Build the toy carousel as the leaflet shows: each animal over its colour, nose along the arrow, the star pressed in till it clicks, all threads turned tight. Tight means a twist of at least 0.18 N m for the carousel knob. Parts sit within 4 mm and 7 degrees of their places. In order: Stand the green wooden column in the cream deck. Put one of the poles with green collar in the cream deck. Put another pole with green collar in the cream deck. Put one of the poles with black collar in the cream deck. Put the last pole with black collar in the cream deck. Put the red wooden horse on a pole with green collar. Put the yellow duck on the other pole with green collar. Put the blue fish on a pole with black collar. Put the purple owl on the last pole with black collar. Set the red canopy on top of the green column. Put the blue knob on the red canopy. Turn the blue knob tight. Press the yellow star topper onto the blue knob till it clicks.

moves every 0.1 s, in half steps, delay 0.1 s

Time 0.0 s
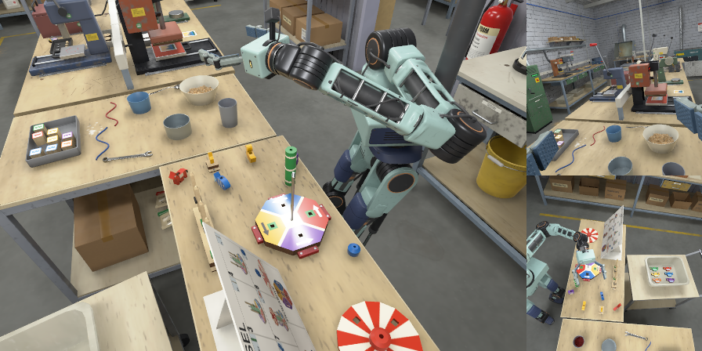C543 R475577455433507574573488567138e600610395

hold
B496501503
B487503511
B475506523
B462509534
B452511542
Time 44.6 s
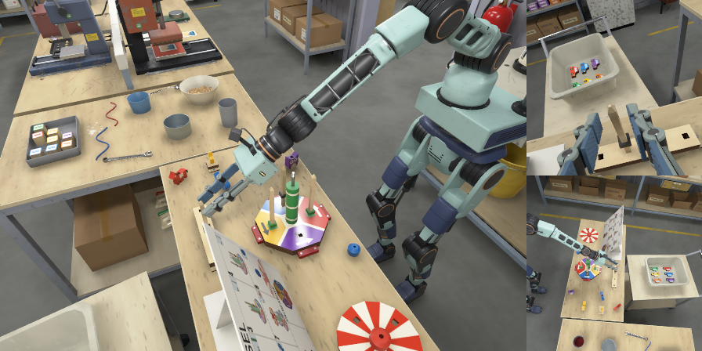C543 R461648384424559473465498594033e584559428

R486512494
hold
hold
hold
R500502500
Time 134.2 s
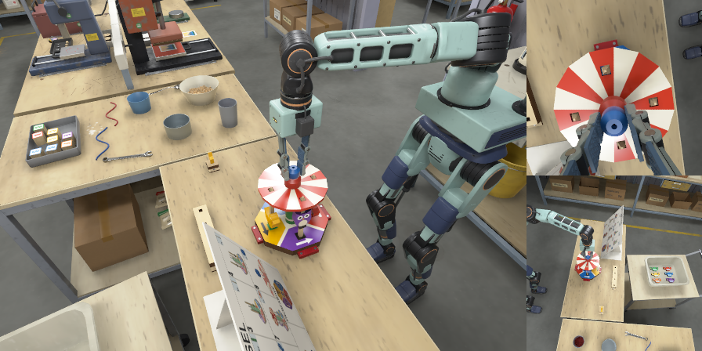C543 R513633397499600500595501532030e601564408

R498502501502608499500
R498502501499608498500
R498502501499610498500
R498502501500608500500
R498502501500608500500
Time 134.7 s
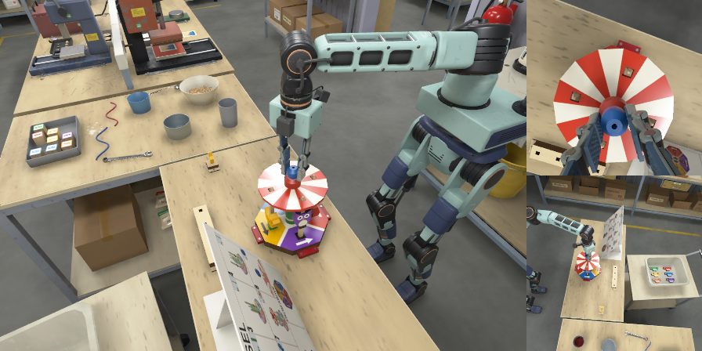C543 R513633397499600501577501436030e601568406

R498502501500602500500e496518493
R498502501500564500500
hold
hold
hold
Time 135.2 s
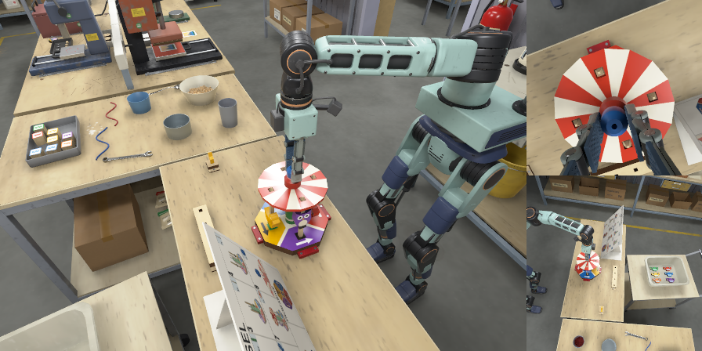C543 R513633397499600501528501404030e601571405

R498502501500500500510
R498502501500500500509
hold
hold
R500500500500476500500
R500500500500436500500
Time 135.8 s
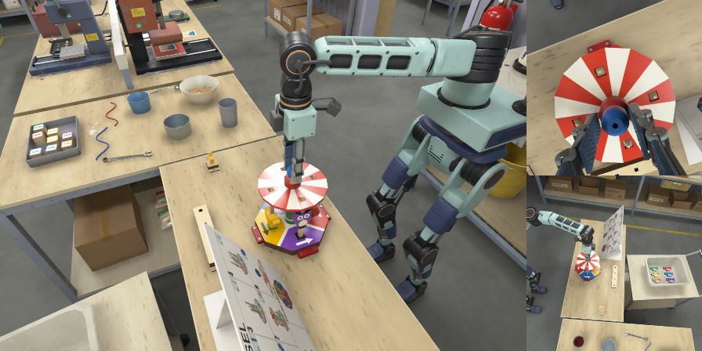C543 R513633397499600501528501404040e601571405

R500500500500408500500
R500498500500396500500
R500500500500396500500
R500500500500398500500
R500500500500396500500
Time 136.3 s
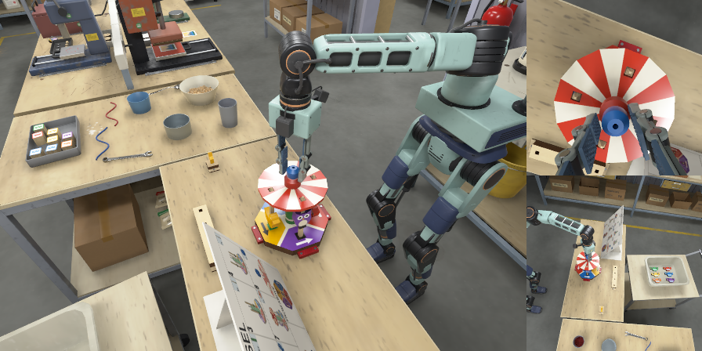C543 R513633397499600501588501453040e600568406

R500500500498398501500
R500500500499398503500
R502500499501396502500
R502500499500396500500e500494504
R498498501500396500500
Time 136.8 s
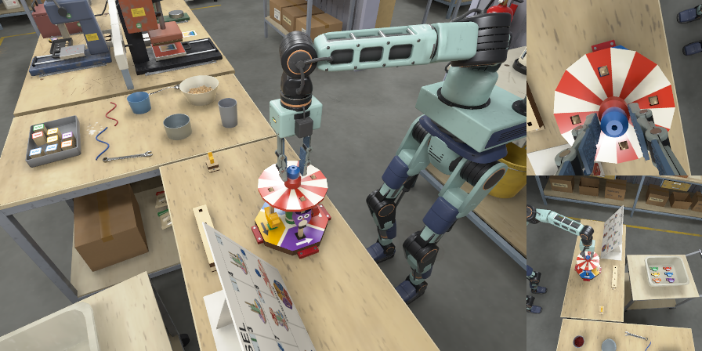C543 R513633397499600500589501546040e601564408

R498500501500398500500
R502500499500396500500
R502500499501396502500
R500498500499396503500
R500500500500398500500
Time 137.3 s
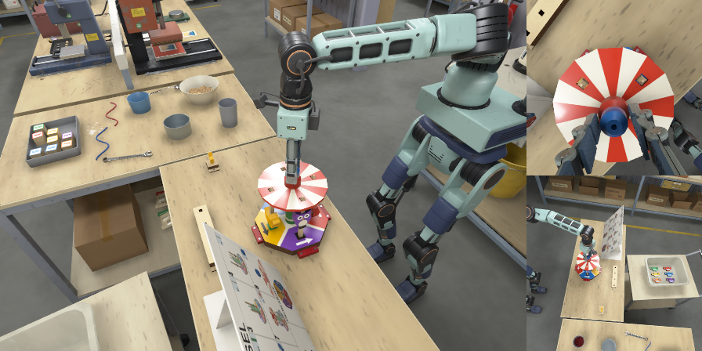C543 R513633397499600501502499600040e601560410

R500500500500396500500
R500500500500398500500
R500500500500398500500
R499498498500398500500
R500500500500398500500
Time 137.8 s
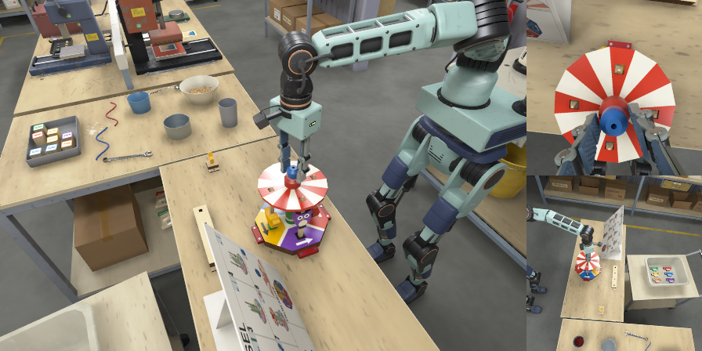C543 R513633397499600501425499566040e599557413

R500500500498398501500
R500500500498398501500
R500500500500420500500
R500498500501460502500
R500500500
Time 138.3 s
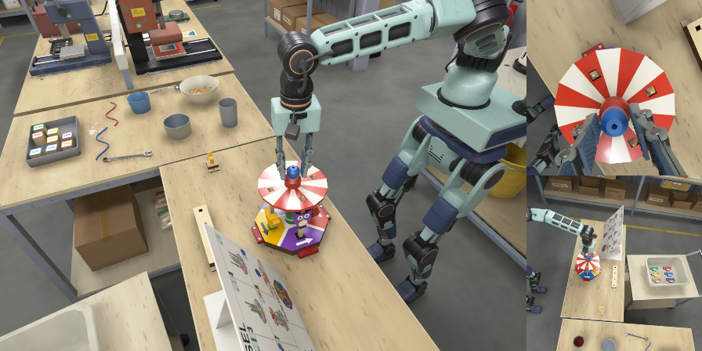C543 R513633397500600500402500482040e598553417

R500500500500500500500
R500500500499502498479
hold
R500500500500500500500
R500500500
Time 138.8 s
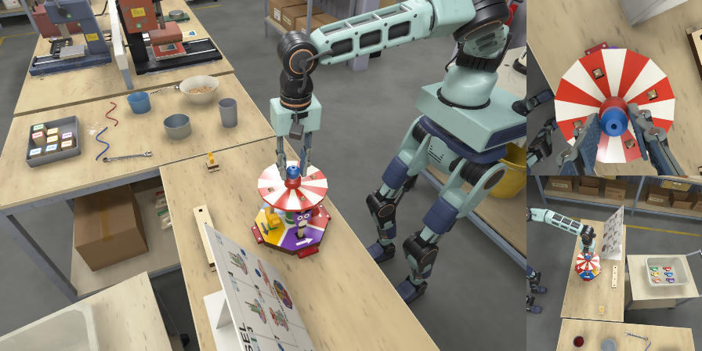C543 R513633397500600500403500478033e598552417

hold
hold
R500500500500524500500
R500500500500568500500
R500500500500598500500
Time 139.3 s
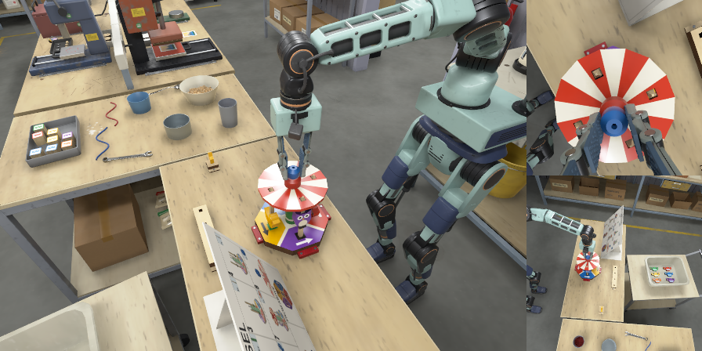C543 R513633397499600500401499484031e599553416

R500502500500606500500
R500502500502608499500e503522480
R500502500502610499500
R500502500500608500500
R500502500500608500500
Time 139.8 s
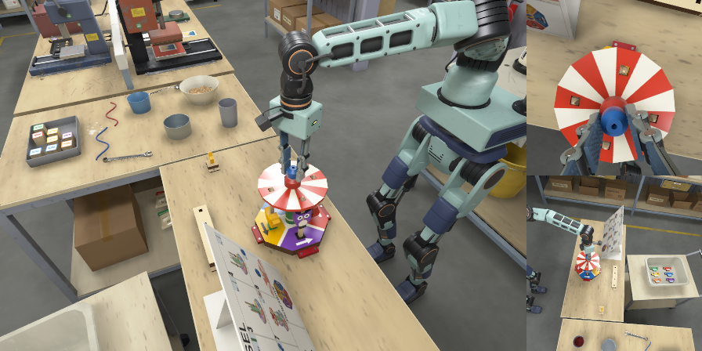C543 R513633397499600501439499579031e600558412

R500502500499608498500
R500502500499608498500
R500502500500608500500
R500502500500608500500
R500502500500608500500
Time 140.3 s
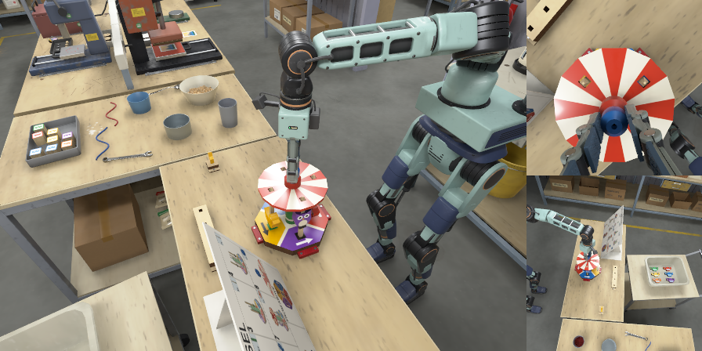C543 R513633397499600501525500597031e601561409

R500502500500610500500
R500502500499608498500
R500502500499608498500
R500502500500608500500
R500502500502610499500e498522492
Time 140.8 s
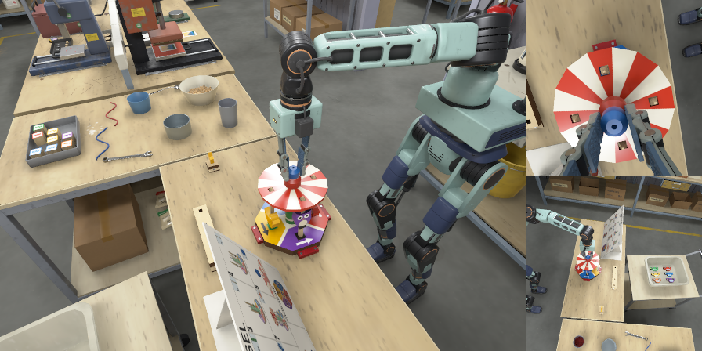C543 R513633397499600500598501520031e601565407

R498502501499608498500
R498502501499608498500
R498502501500596500500
R498502501502576499500
R498502501499562498500
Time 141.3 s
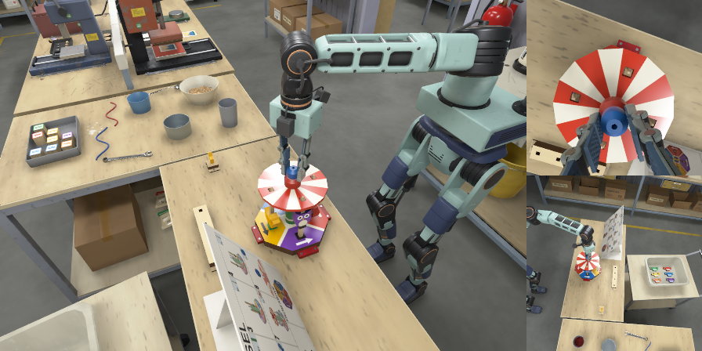C543 R513633397499600500573501432031e601569406

R498502501500556500500
R498502501500544500500
R498502501500522500500
hold
hold
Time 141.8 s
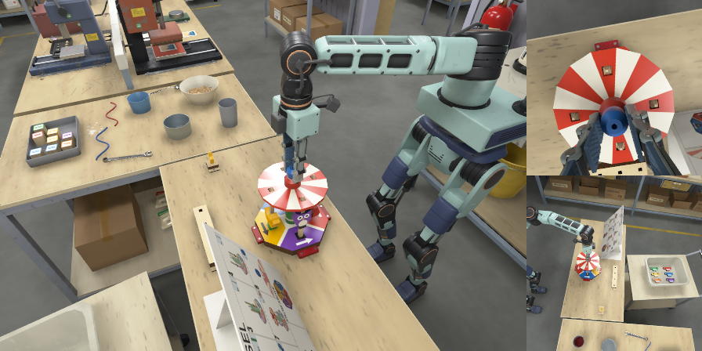C543 R513633397499600500545501411031e601570405

R498502501500516500500
R498502501500530500500
R498502501500522500500
hold
R498502501500504500500
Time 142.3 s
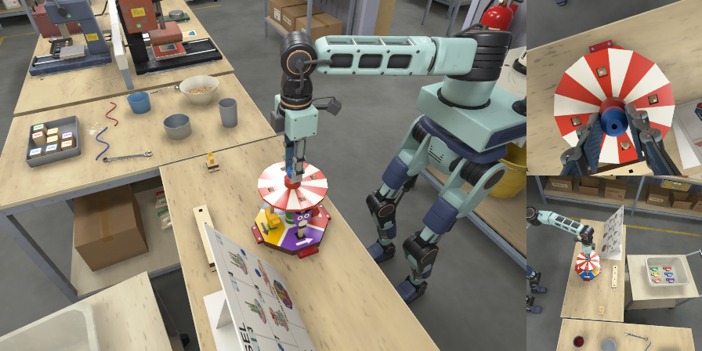C543 R513633397499600501533501406031e601570405

hold
hold
R498502501500502500513
hold
hold
hold
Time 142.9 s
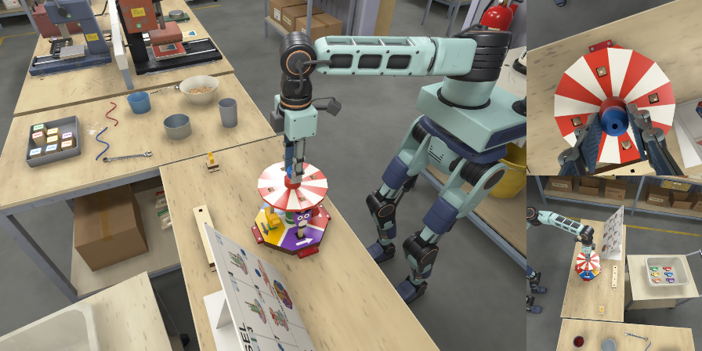C543 R513633397499600501532501405044e601570405

R500494500
R500476500
R500454500
R500434500
R500426500
